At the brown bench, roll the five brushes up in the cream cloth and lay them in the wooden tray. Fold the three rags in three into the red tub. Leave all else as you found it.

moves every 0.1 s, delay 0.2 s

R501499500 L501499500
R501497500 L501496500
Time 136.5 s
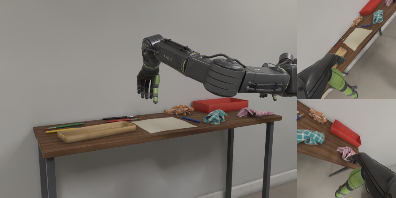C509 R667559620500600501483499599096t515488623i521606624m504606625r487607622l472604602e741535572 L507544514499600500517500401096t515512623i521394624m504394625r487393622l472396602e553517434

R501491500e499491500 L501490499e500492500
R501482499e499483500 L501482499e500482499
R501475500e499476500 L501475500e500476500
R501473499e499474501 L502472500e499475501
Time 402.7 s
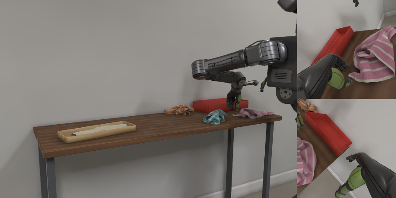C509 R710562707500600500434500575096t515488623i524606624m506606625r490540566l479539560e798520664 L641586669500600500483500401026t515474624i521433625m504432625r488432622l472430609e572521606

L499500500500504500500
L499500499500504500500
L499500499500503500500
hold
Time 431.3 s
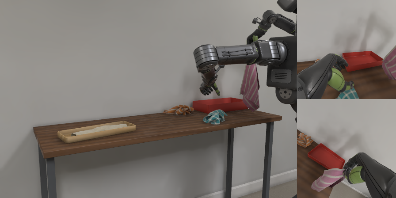C509 R668496689500600499455500589000t516545621i521556625m504554624r487552622l472553609e750472691 L604557652558569543544518412050t515486624i521420625m504420625r487420622l472418609e564505542

hold
hold
hold
hold
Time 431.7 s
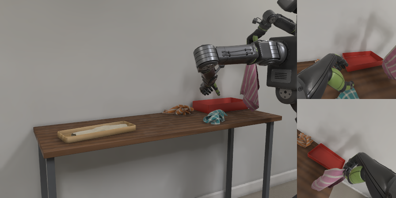C509 R668496689500600499455500589000t516545621i521556625m504554624r487552622l472553609e750472691 L604557652558569543544518412050t515486624i521420625m504420625r487420622l472418609e564505542

hold
hold
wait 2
R501499499500499500500 L503499501500501500500t500497500i500501500r500502500l500503500
R501499499500497500500 L505499502t500491499i500504500m500502500
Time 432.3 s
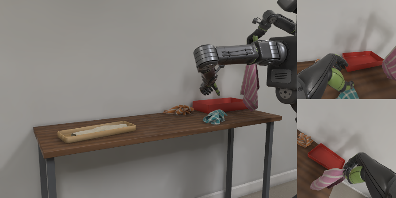C509 R668496689500600499455500589000t516545621i521556625m504554624r487552622l472553609e750472691 L604557652558569543544518412050t515486624i521420625m504420625r487420622l472418609e564505542

R501499500500495500500 L507499504499502499500t500496500i500502500m500501500r500502500
R501499500501493500500 L509498505499503498500t501490499i500505500m500503500
R501499499501492500500 L511497508499503498500t500503500i500501500
R500499499500490500500 L513498509499503497500
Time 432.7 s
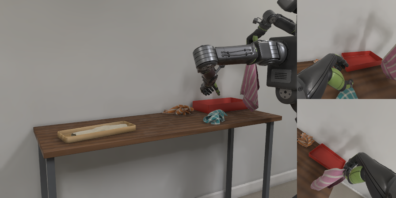C509 R668496689500600499450500587000t516545621i521556625m504554624r487552622l472553609e750473691 L605557654560569541542516411042t515480624i521423625m504421625r488422622l472421609e563505544

R500499499500489500500 L513498510499504497500i500498500
R500499499500488501500 L514498510499504497500i500499500
R500499499500488501500 L515498510499504497500
R500499499500488500500 L515497511499504497500
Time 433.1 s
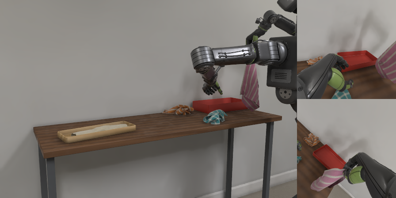C509 R668496689500600500438500578000t516546621i521556625m504554624r487552622l472553609e753475691 L611556658565567537538513408043t515482624i521424625m504423625r488422622l472421609e562506551

R500499499500488500500 L515497511499504496500
R500499499500488500500 L515498511499505496500
R500499499500488500500 L515498511499505497500
R500499499500488501500 L514497511499504497500
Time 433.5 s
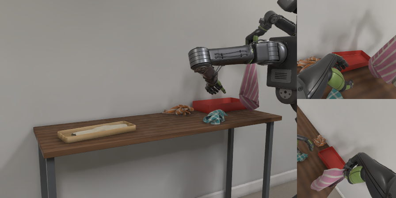C509 R667496688500600500424500566000t516546621i521556625m504554624r487552622l472553609e754478692 L617556662571564531533510406044t515483624i521423625m504424625r488422622l472421609e560506560

R500499499500488501500 L515497510499504497500
R500499499500488500500 L515498510499504497500e499493523
R499499499500488500500 L514498511500504497500e499489524
R500499499500488500500 L514498511499504496500e500487526
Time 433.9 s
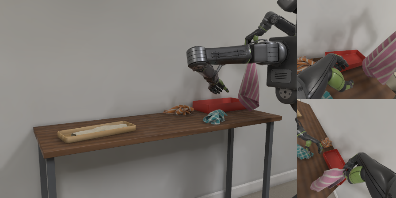C509 R666497688500600500414500551000t516546621i521556625m504554624r487552622l472553609e755481692 L623555667575561525527507404044t515483624i521423625m504424625r488422622l472421609e559504569

R500499499500488500500 L515498511499504496500
R500499499500488500500 L515497511499504497500
R499499499500488500500 L515497510499505497500
R499499499500489500500e500501500 L514497510499504497500
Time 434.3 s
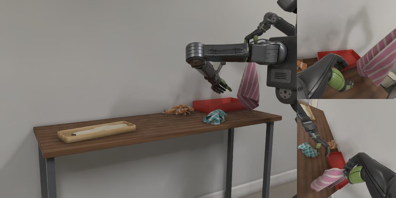C509 R666496688500600500406500534000t516546621i521556625m504554624r487552622l472553609e755483693 L629554672580556520521504402044t515483624i521423625m504424625r488422622l472421609e560499580

R499499499500489501500 L514498510499504497500
R500499498500490501500 L514499509499504497500
R500499498500491500500 L512497508500503498500
R500499499500492500500 L509498506500502498500
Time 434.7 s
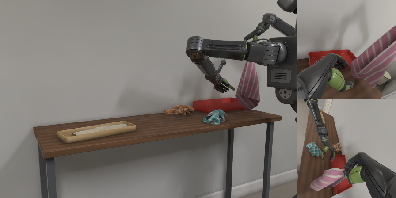C509 R665497688500600500402500518000t516546621i521556625m504554624r487552622l472553609e755485693 L635554676584553513515501401044t515483624i521423625m504424625r488422622l472421609e564491592

R499499499500494500500 L507498504500502498500
R500499498500496500500 L505499503
hold
hold
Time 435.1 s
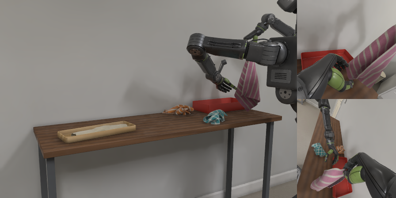C509 R665497688500600500400500507000t515546621i521556625m504554624r487552622l472553609e754486694 L638553679586551510511500401044t515483624i521423625m504424625r488422622l472421609e566489597

hold
hold
hold
hold
L500499498
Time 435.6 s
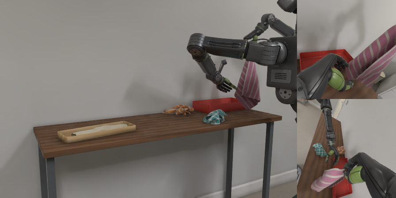C509 R665497688500600500400500506000t515546621i521556625m504554624r487552622l472553609e754486694 L639553679586551510511500401044t515483624i521423625m504424625r488422622l472421609e565490597

hold
hold
hold
hold
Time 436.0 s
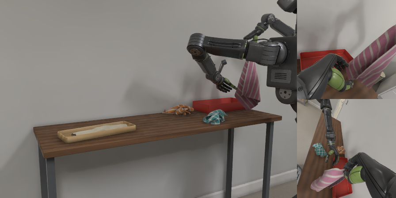C509 R665497688500600500400500506000t515546621i521556625m504554624r487552622l472553609e754486694 L639553678586551510512500401044t515483624i521423625m504424625r488422622l472421609e565489597

hold
hold
hold
hold
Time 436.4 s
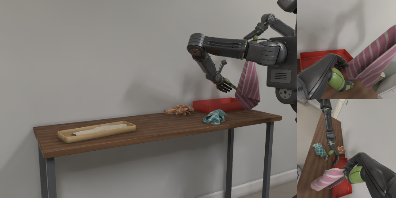C509 R665497688500600500400500506000t515546621i521556625m504554624r487552622l472553609e754486694 L639553678586551510512500401044t515483624i521423625m504424625r488422622l472421609e565489597

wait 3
L504501499t500495500i500505500m500504500r500505500l500504500
L507503500500500499500
L511505500m500504500r500505500l500504500
L514507501500499499500t500496500m500501500l500502500
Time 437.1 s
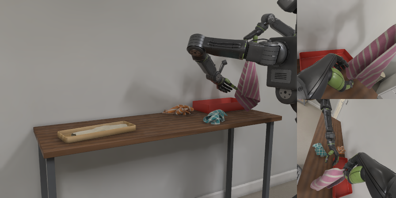C509 R665497688500600500400500506000t515546621i521556625m504554624r487552622l472553609e754486694 L640554679586550510511500401037t515480624i521427625m504426625r488426622l472424609e565492597

L515507500t500499500m500501500
R500499499 L514508500500498499500t500495499i500503500m500501500
L514508500500498499500t500501500i500499500m500499500
L512508500500498499500i500500501m500501500
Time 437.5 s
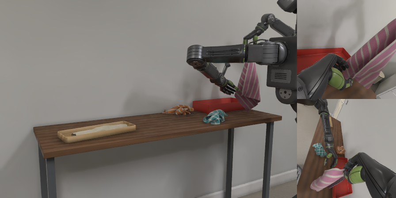C509 R665497688500600500400500506000t515546621i521556625m504554624r487552622l472553609e754486694 L647557679587549511513500401032t515476624i521429625m504428625r488428622l472426609e564511593

L514506501500498498500i500499500
L514507501m500501500
L512506501500499499500
L508503501501499499500
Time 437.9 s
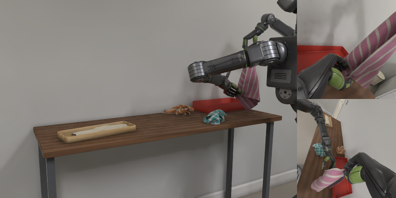C509 R665497688500600500400500506000t515546621i521556625m504554624r487552622l472553609e754486694 L652561680587548513515499401033t515477624i521429625m504429625r488428622l472426609e567526591

L504501500
hold
hold
hold
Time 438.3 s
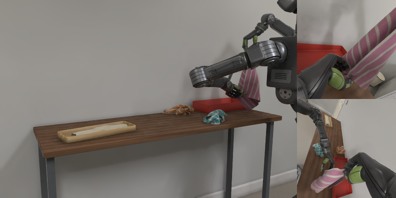C509 R665497688500600500400500506000t515546621i521556625m504554624r487552622l472553609e754486694 L654562680587547514516500401033t515478624i521429625m504429625r488428622l472426609e568530591

hold
hold
hold
hold
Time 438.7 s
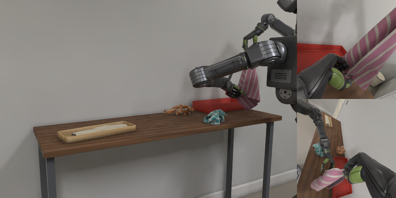C509 R665497688500600500400500506000t515546621i521556625m504554624r487552622l472553609e754486694 L654562680587547514516500401033t515478624i521429625m504429625r488428622l472426609e568530591

hold
hold
hold
hold
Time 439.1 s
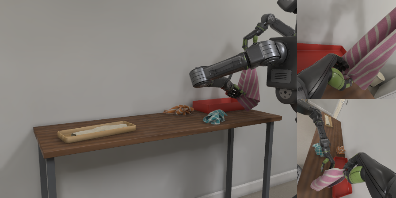C509 R665497688500600500400500506000t515546621i521556625m504554624r487552622l472553609e754486694 L654562680587547514516500401033t515478624i521429625m504429625r488428622l472426609e568530591

hold
hold
hold
hold
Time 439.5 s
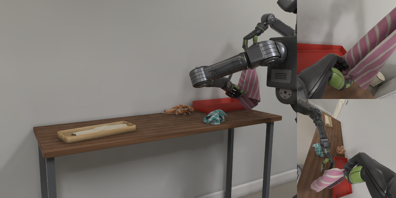C509 R665497688500600500400500506000t515546621i521556625m504554624r487552622l472553609e754486694 L654562680587547514516500401033t515478624i521429625m504429625r488428622l472426609e568530591

hold
hold
hold
hold
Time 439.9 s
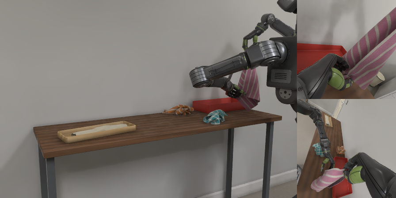C509 R665497688500600500400500506000t515546621i521556625m504554624r487552622l472553609e754486694 L654562680587547514516500401033t515478624i521429625m504429625r488428622l472426609e568530591

hold
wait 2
L501499499t500496500i500504500m500504500r500505500l500505500
L502499499
Li500504500m500504500r500505500l500505500
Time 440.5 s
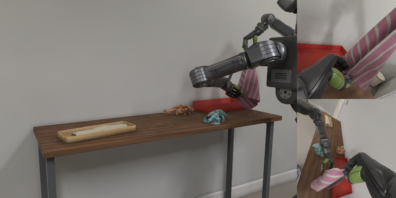C509 R665497688500600500400500506000t515546621i521556625m504554624r487552622l472553609e754486694 L654562680587547514516500401033t515477624i521429625m504429625r488428622l472426609e568530591

L502498499t500497500i500504500m500504500r500505500l500505500
L502498499500499501500t500497500i500504500m500504500r500505500l500505500
Lt500497500i500505500m500504500r500506500l501506500
Lt500497500i500505500m500504500r500506500l501506500
